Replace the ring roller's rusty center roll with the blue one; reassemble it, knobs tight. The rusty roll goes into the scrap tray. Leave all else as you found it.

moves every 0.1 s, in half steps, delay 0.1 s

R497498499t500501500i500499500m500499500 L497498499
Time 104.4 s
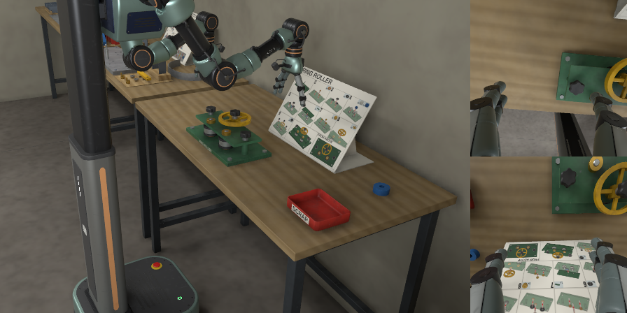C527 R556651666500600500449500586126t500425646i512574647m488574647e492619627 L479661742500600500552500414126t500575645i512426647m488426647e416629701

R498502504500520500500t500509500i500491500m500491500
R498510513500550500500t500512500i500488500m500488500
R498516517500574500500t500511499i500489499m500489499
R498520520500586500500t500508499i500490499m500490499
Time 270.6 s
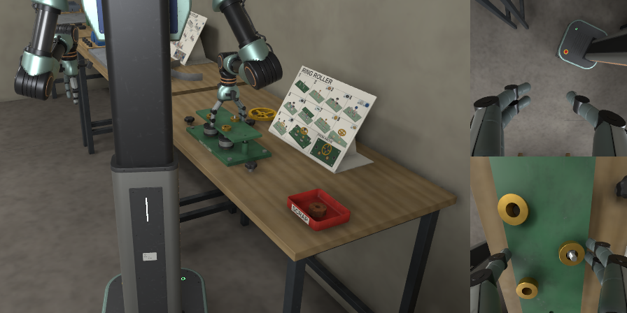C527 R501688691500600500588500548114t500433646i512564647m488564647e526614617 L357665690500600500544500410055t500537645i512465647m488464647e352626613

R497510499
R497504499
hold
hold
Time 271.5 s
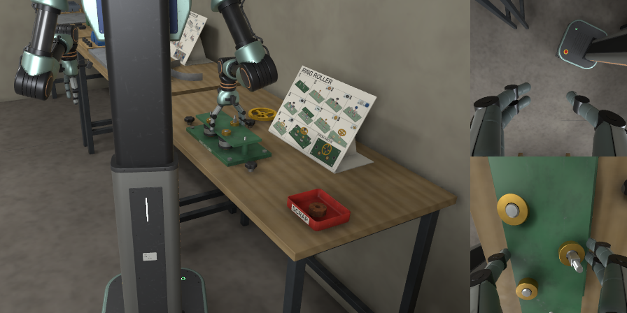C527 R501691691500600501588500548117t500432645i512566647m488566647e524615617 L356665690500600500544500410055t500537645i512465647m488464647e353626613

Rt500497500i500503500m500503500
Rt500493500i500507500m500506500
Rm500506500
Rt500497500
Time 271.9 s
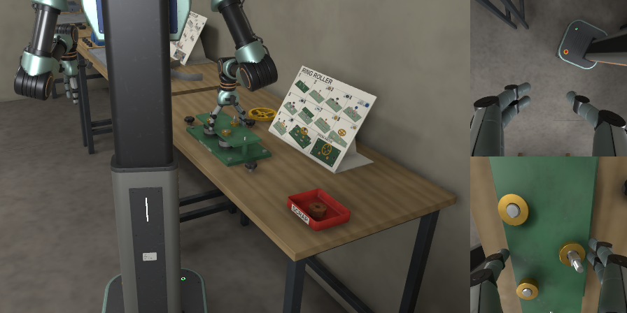C527 R501691691500600501588500548126t500427645i512570647m488570647e524615617 L356665690500600500544500410055t500537645i512465647m488464647e353626613

hold
hold
R499488498
R499468498
R500452500
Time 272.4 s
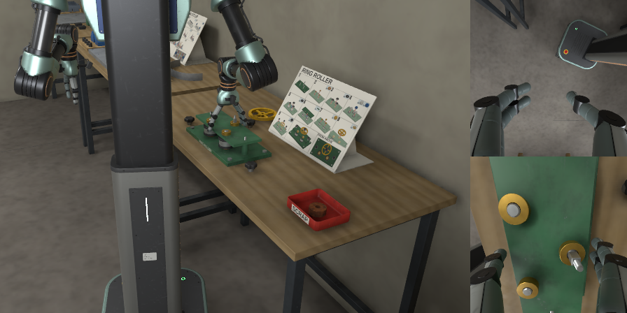C527 R501690691500600500588500548126t500424645i512574647m488574647e525615617 L356665690500600500544500410055t500537645i512465647m488464647e353626613

R500442500
R500444500
R502456499
R506464510
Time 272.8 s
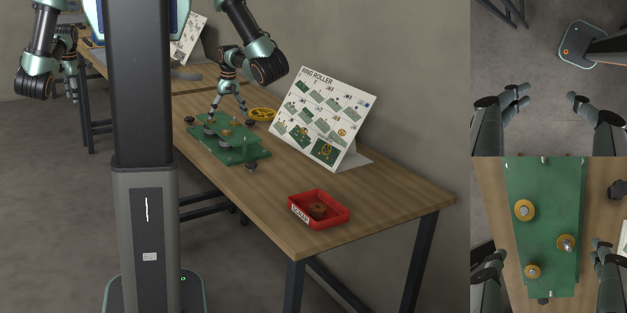C527 R501679691500600501588500548126t500424645i512574647m488574647e533610619 L356665690500600500544500410055t500537645i512465647m488464647e352626613

R516470532
R529484555
R541510571
R547526582
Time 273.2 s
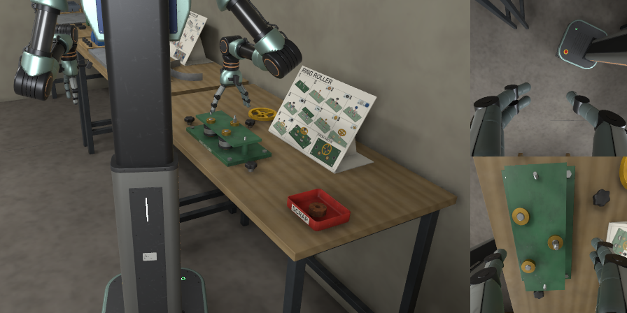C527 R506673700500600500588500548126t500424645i512574647m488574647e545607632 L356665690500600500544500410055t500537645i512465647m488464647e352626613

R546530584
R545528583
R545528583
R547528582
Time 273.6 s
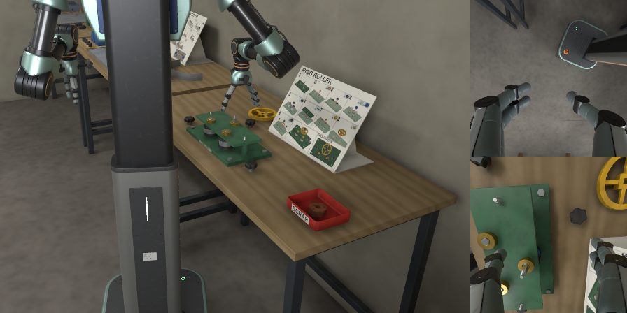C527 R515679716499600500588501548126t500424645i512574647m488574647e542611642 L356665690500600500544500410055t500537645i512465647m488464647e352626613

R546528580
R546528580
R545528583
R544528581
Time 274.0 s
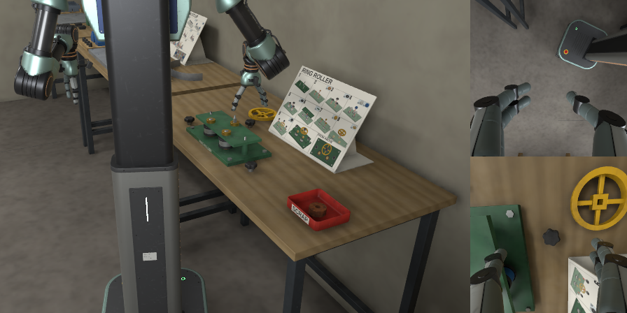C527 R527687737499600500588501548126t500424645i512574647m488574647e534618661 L356665690500600500544500410055t500537645i512465647m488464647e352626613

R547528582
R544526576501502497500
R540522569
R533518557
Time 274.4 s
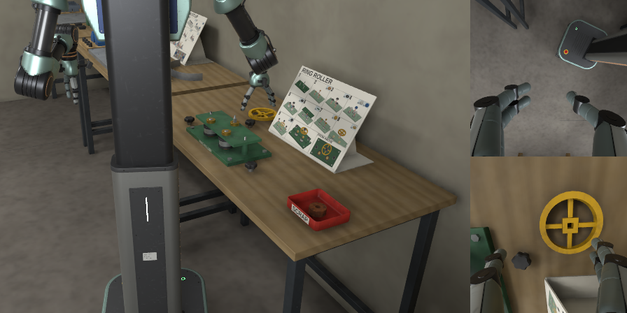C527 R535693753499600499588501548126t500424645i512574647m488574647e528618676 L356665690500600500544500410055t500537645i512465647m488464647e353626613

R521512536
R514506520
hold
R502498499
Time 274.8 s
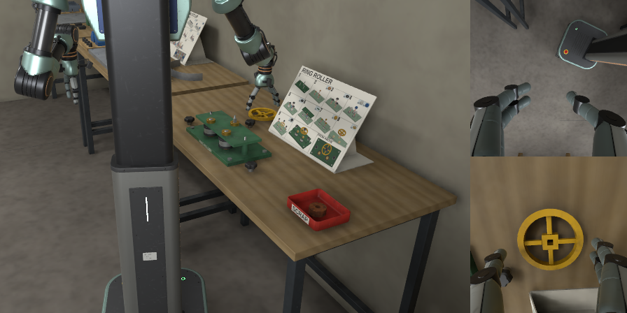C527 R541696763500600500588500547126t500424645i512574647m488574647e524615688 L356665690500600500544500410055t500537645i512465647m488464647e352626613

hold
hold
hold
hold
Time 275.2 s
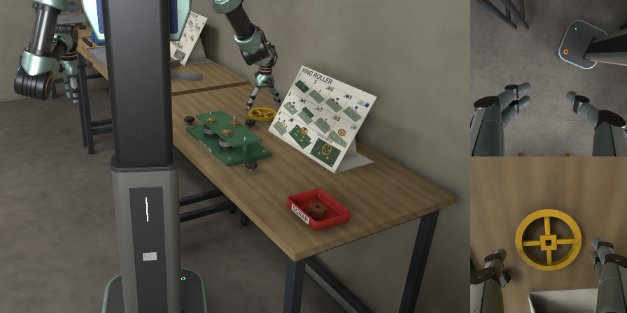C527 R541696763500600500588500547126t500424645i512574647m488574647e524615688 L356665690500600500544500410055t500537645i512465647m488464647e352626612

hold
R501496497
hold
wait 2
R499516498
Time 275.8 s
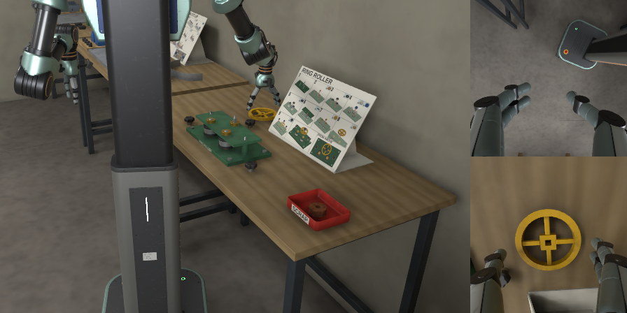C527 R541696763500600500588500547126t500424645i512574647m488574647e524615688 L356665690500600500544500410055t500537645i512465647m488464647e352626613

R498534497500498500500
R496538498
R497532499
R500518500
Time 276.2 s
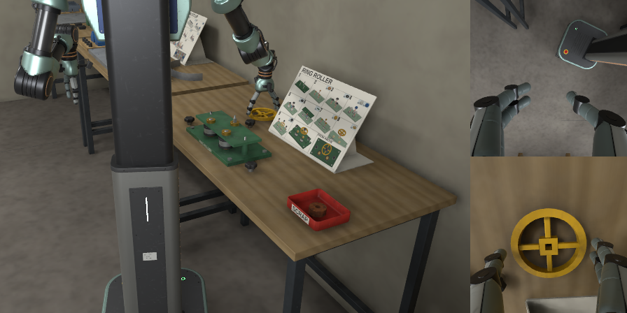C527 R541702763500600500588500548126t500424645i512574647m488574647e522614691 L356665690500600500544500410055t500537645i512465647m488464647e352626613

hold
hold
hold
hold
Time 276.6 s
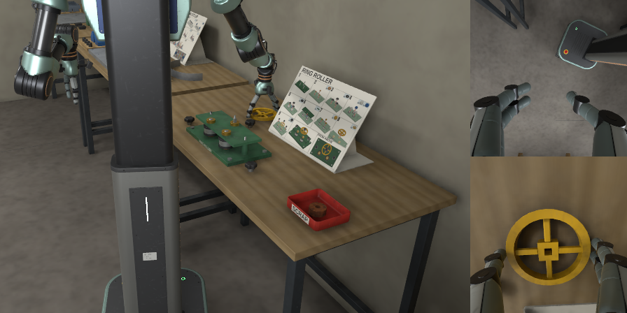C527 R541705763500600500588500548126t500424645i512574647m488574647e521614693 L356665690500600500544500410055t500537645i512465647m488464647e352626613

hold
Rt500505500i500496500m500496500
Rt500506500i500495500m500495500
Rt500505500i500495500m500495500
Rt500499500i500496500m500496500
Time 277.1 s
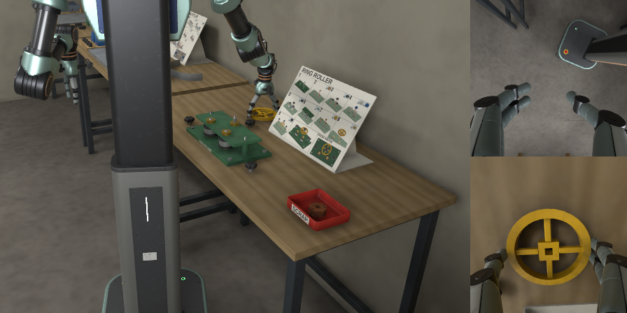C527 R541705763500600500588500548124t500429645i512570647m488569647e521614693 L356665690500600500544500410055t500537645i512465647m488464647e352626613

Rt500506502i500496501m500496501
Rt500517504i500489503m500489503
Rt500529505i500482504m500482504
Rt500530504i500479504m500479504
R501496497t500530504i500477504m500477504
R501484497
R498470497
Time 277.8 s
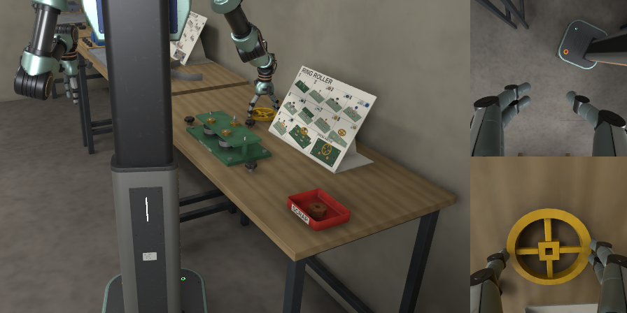C527 R541705763500600500588500548120t500431646i512568647m488568647e521614693 L356665690500600500544500410055t500537645i512465647m488464647e352626613

R497456490
R492446477
R479448455
R468456431
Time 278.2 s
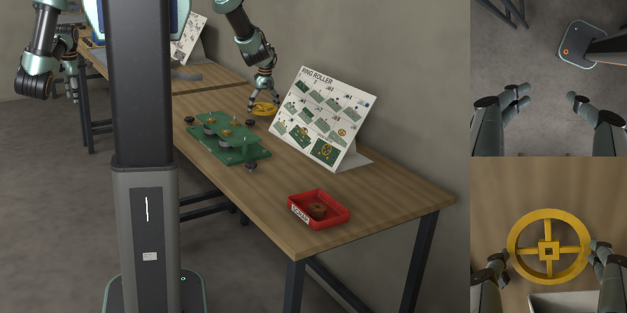C527 R540695760500600500588500548120t500431646i512568647m488568647e527617681 L357665690500600500544500410055t500537645i512465647m488464647e352626612

R460460417
R458460414
R459462415
R457464416
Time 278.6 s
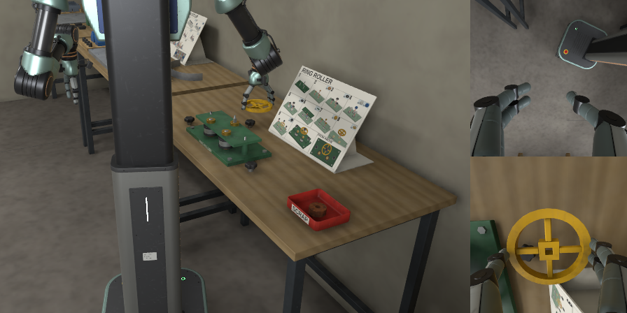C527 R532688744501600500588499548120t500431646i512568647m488568647e534618665 L357665690500600500544500410055t500537645i512465647m488464647e352626613

R457464416
R458464414
R458462411
R458462414
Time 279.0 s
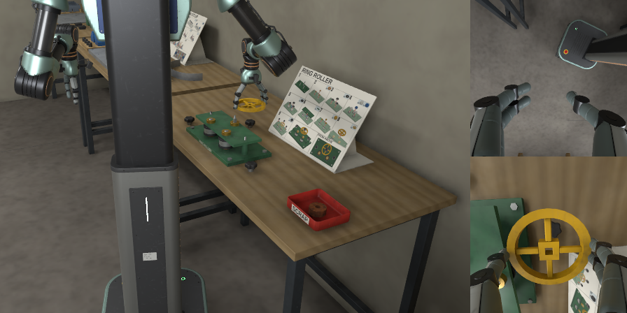C527 R522679723501600500588499548120t500431646i512568647m488568647e546608646 L356665690500600500544500410055t500537645i512465647m488464647e352626613

R459464415
R459464415
R461470419
R463480427
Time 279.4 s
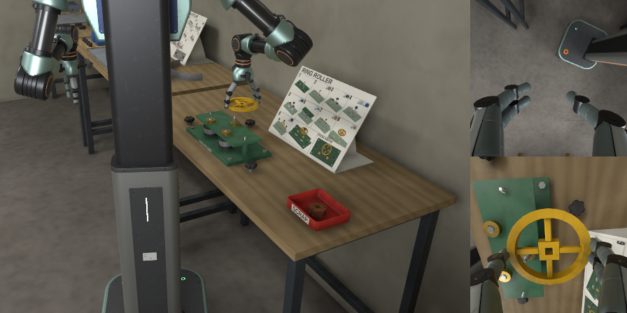C527 R513672705501600500588499548120t500431646i512568647m488568647e555596638 L356665690500600500544500410055t500537645i512465647m488464647e352626613

R474500450
R488520475
R495520491
hold
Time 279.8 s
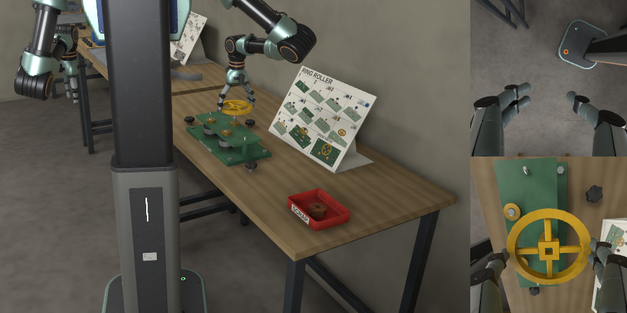C527 R509673695500600500588500548120t500431646i512568647m488568647e551598631 L356665690500600500544500410055t500537645i512465647m488464647e353626613

hold
hold
hold
hold
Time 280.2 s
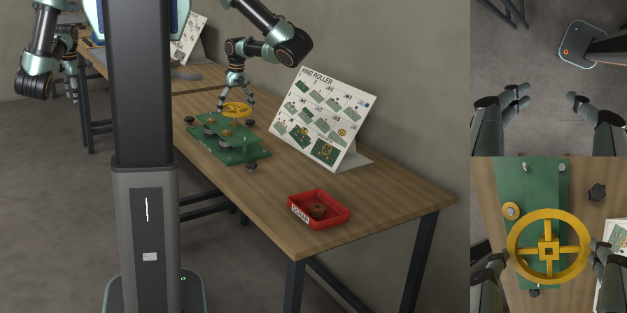C527 R509674695500600500588500548120t500431646i512568647m488568647e551598631 L356665690500600500544500410055t500537645i512465647m488464647e353626613

R498502497
R497506495499498503500
R496510498
R499514498
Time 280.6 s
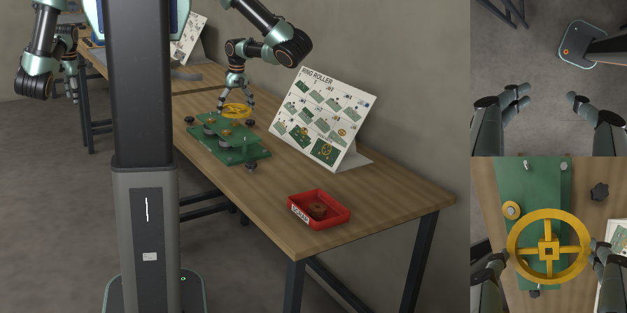C527 R508675695499600499587501549120t500431646i512568647m488568647e551599630 L356665690500600500544500410055t500537645i512465647m488464647e353626613

R499516498
R499516498
R500518500
R500518500
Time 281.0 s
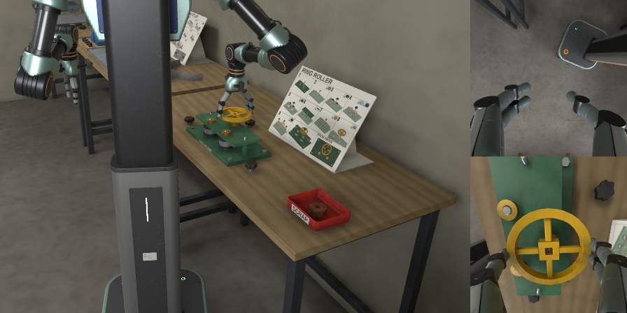C527 R508680695499600499587501549120t500431646i512568647m488568647e545604627 L356665690500600500544500410055t500537645i512465647m488464647e352626613

R497516499t500528503i500476504
R497514499
R499508498
R499502498
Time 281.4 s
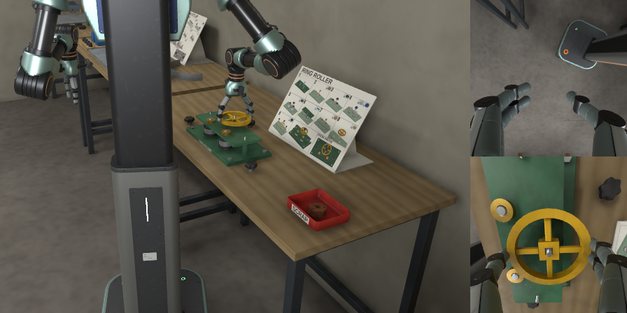C527 R508683695499600499587501549120t500431646i512568647m488568647e542607625 L356665690500600500544500410055t500537645i512465647m488464647e352626613

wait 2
R499500498t500514503i500488503m500488503
Rt500501500i500500501m500500501
Rt500499500i500501500m500501500
Rt500497500i500502500m500502500
Rt500497500i500503500m500503500
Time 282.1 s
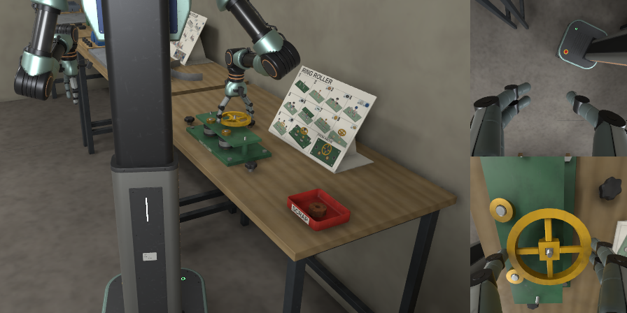C527 R508684695499600500587501549124t500429645i512570647m488570647e541607625 L356665690500600500544500410055t500537645i512465647m488464647e353626613

Rt500496500i500503500m500503500
Rm500502500
hold
R500490500
R500472500
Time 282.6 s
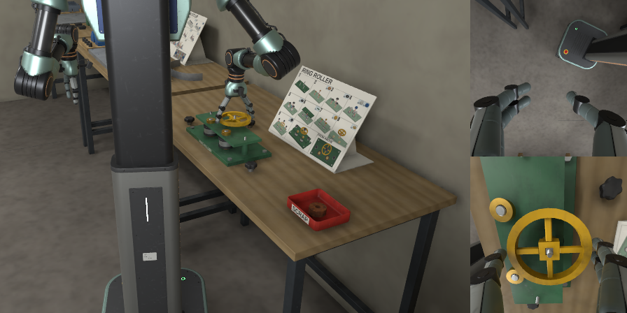C527 R508684695499600500587501549126t500424645i512574646m488574647e541607625 L356665690500600500544500410055t500537645i512465647m488464647e352626613

R500462500
R500466500
R501476497
hold
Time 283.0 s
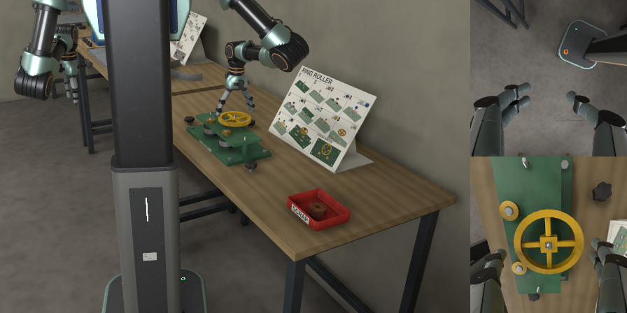C527 R508677695499600500587501549126t500424645i512574646m488574647e548601628 L356665690500600500544500410055t500537645i512465647m488464647e352626613

hold
hold
hold
hold
R498500501
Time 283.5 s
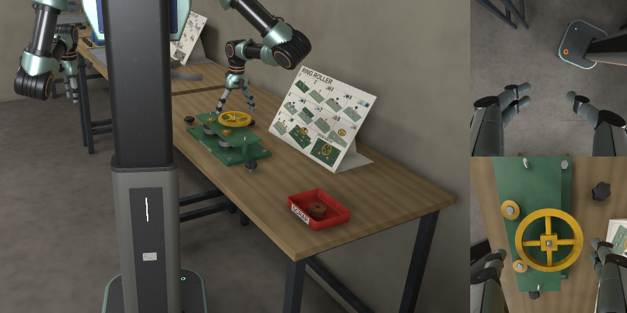C527 R508676695499600500587501549126t500424645i512574646m488574647e550600629 L356665690500600500544500410055t500537645i512465647m488464647e352626613

hold
hold
hold
R506478510500484500500t500509500i500491500m500492500
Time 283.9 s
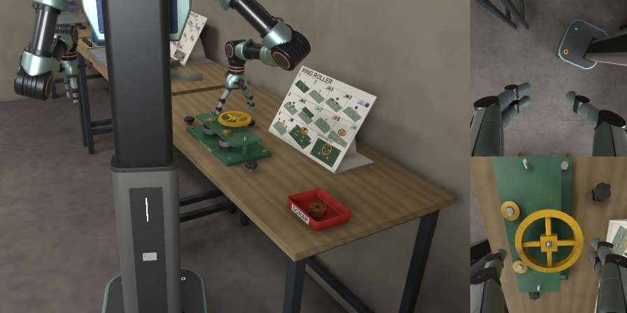C527 R508676695499600500587501549126t500424645i512574646m488574647e549600629 L356665690500600500544500410055t500537645i512465647m488464647e352626613

R512462525500466500500t500513500i500488500m500488500
R520476544500442500500t500512500i500489500m500489500
R527498559500420500500t500509500i500489500m500489500
R527506563502412499500t500506500i500489500m500489500
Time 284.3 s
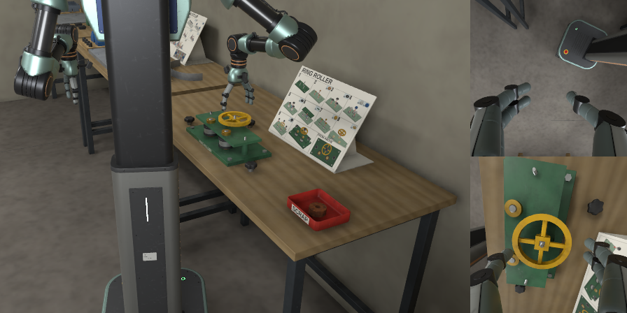C527 R511671701499600499572501570109t500436646i512562647m488562647e555595637 L356665690500600500544500410055t500537645i512465647m488464647e352626613

R526508561502412499500t500506500i500489500m500489500
R527508563502412499500t500506500i500489500m500489500
R527510560500414500500t500507500i500489500m500489500
R528514562500412500500t500508500i500488500m500489500
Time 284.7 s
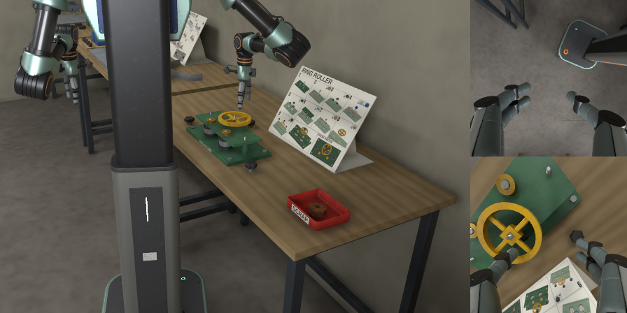C527 R517673715499600500513500599087t500444646i512549647m488549647e551603644 L356665690500600500544500410055t500537645i512465647m488464647e352626613

R527518563503412501500t500508500i500495500m500490500
R525530555503422501500t500509500i500495500m500495500
R520546544502436499500t500509500i500496500m500497500
R512556530502454499500t500509500
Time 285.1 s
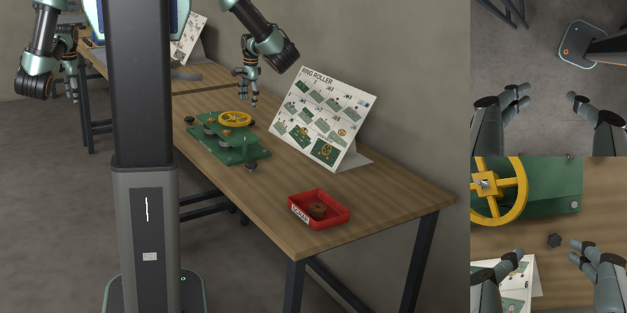C527 R523678729499600499452500588067t500454646i512540647m488538647e543611652 L356665690500600500544500410055t500537645i512465647m488464647e352626613

R505558513502476499500t500502499i500495499m500495499
R501548502t500501500i500499500m500499500
R499538498502498499500t500502500
R501522497
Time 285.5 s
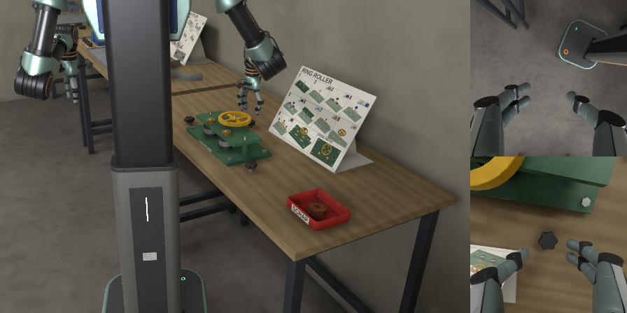C527 R525691733499600499434500575057t500460645i512535646m488535647e534619656 L356665690500600500544500410055t500537645i512465647m488464647e352626613

hold
hold
R499498498
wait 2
R499510498501500497500
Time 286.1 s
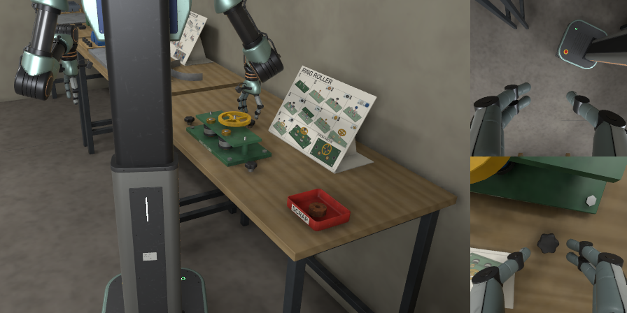C527 R525694733499600500434500575056t500463646i512536647m488536647e532620656 L356665690500600500544500410055t500537645i512465647m488464647e352626613

R501522497
R501528497
R502530499
R499526498
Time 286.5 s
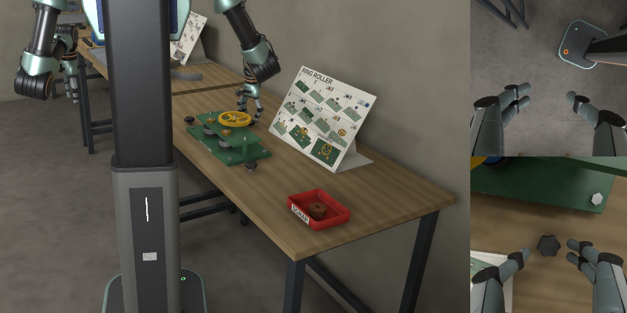C527 R525698733500600500434500575056t500463646i512536647m488536647e530621656 L356665690500600500544500410055t500537645i512465647m488464647e352626613

R498518497
R501508497
hold
R499498498
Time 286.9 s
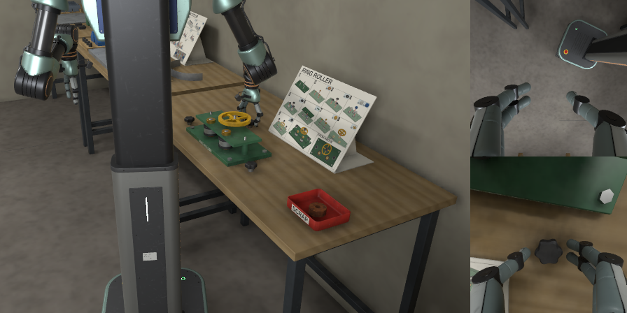C527 R525703733500600500434500575056t500463646i512536647m488536647e528622657 L356665690500600500544500410055t500537645i512465647m488464647e352626613

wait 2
Rt500505500i500495500m500495500
hold
Rt500505500i500495500m500495500
Rt500505500i500495500m500494500
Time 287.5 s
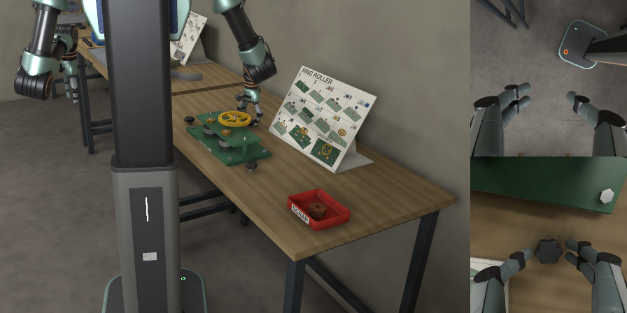C527 R525703733500600500434500575049t500466646i512533647m488533647e528622657 L356665690500600500544500410055t500537645i512465647m488464647e352626613

Rt500505500i500494500m500494500
Rt500506500i500494500m500494500
Rt500506500i500494500m500494500
Rt500506500i500494500m500494500
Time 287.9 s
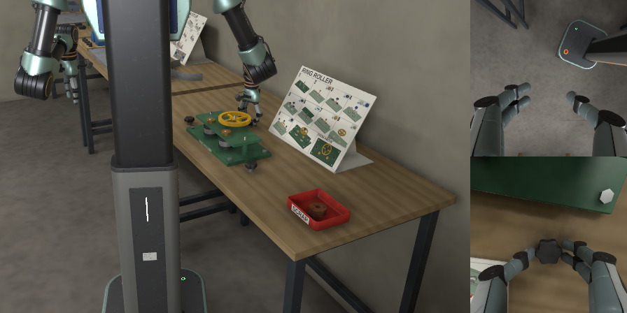C527 R525703733500600500434500575037t500472646i512526647m488526647e528622657 L356665690500600500544500410055t500537645i512465647m488464647e352626613

Rt500501500i500499500m500498500
Rt500510497i500493498m500492498
Rt500519493i500486495m500485495
Rt500526489i500480493m500480492
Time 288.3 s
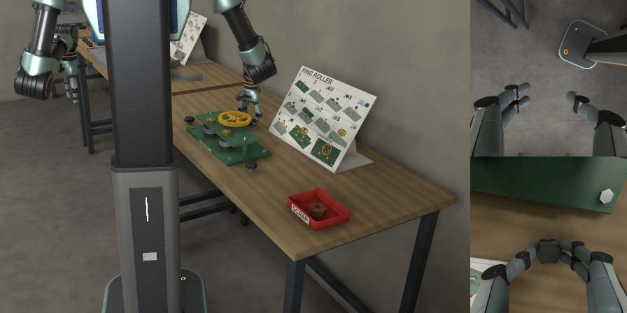C527 R525703733500600500434500575032t500475646i512524647m488524647e528622657 L356665690500600500544500410055t500537645i512465647m488464647e352626613

R499488498i500481493
R499472498i500480493m500480493
R501454497t500525490
R501438497
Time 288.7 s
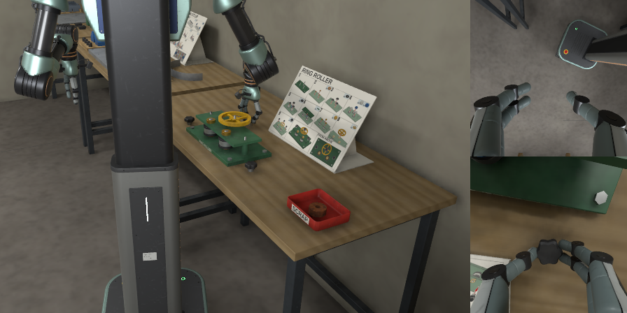C527 R525699733500600500434500575030t500476645i512523646m488523647e529622656 L356665690500600500544500410055t500537645i512465647m488464647e352626613

R499430498500498500500
R498426497500494500500
R495428487500476500500
R489434472500448500500
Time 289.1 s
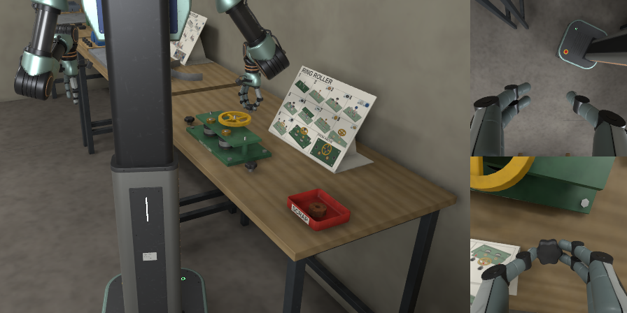C527 R525684733501600501430500572030t500476645i512523646m488523647e537617655 L356665690500600500544500410055t500537645i512465647m488464647e353626613

R484448461498426501500
R481466455498414501500
R479482455500410500500
R478490453500406500500
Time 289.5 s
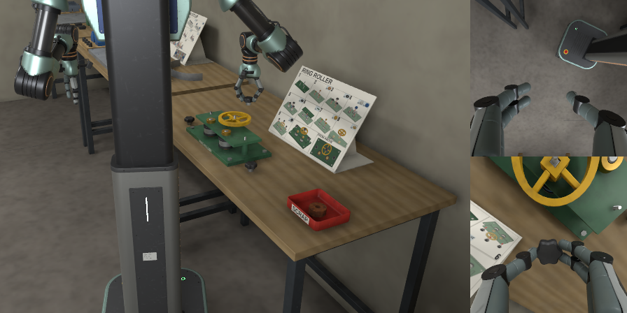C527 R522674724500600500402500522030t500476645i512523646m488523647e547608650 L356665690500600500544500410055t500537645i512465647m488464647e353626613

R479494452498408501500
R479496455498408501500
R479496455500406500500
R479496452500406500500
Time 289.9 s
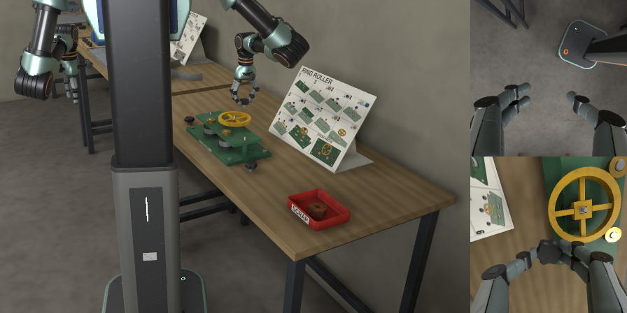C527 R517673714500600500412500452030t500476645i512523646m488523647e551603644 L356665690500600500544500410055t500537645i512465647m488464647e353626613

R479496452500406500500
R479496455498406501500
R479496455498408501500
R479496455500408500500
